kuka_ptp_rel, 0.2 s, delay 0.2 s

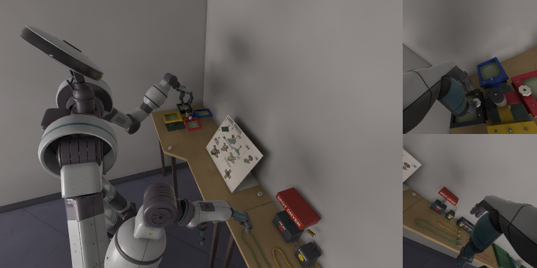R joints 1 43 55 141 50 -97 3, 396 -573 386, 27 -26 -93, 95 -11 30, 119, tips 21 -14 152, 30 130 154, 6 130 155. L joints 29 30 23 99 28 -89 -7, 648 600 163, 1 1 -100, -98 -18 -1, 31, tips 21 -33 153, 34 -83 154, 9 -84 154. Torso joints 555. Base. Camera 200 -827 1019, 30 72 -62, 93 -36 3

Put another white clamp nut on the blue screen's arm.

R: PTP_REL {A1 0.07, A2 0.14, A3 -0.22, A4 0.09, A5 -0.11, A6 -0.06, A7 0.22}
L: PTP_REL {A1 -3.33, A2 -4.10, A3 -0.39, A4 7.65, A5 -7.47, A6 1.26, A7 6.85}
L: GRIP(35.3)
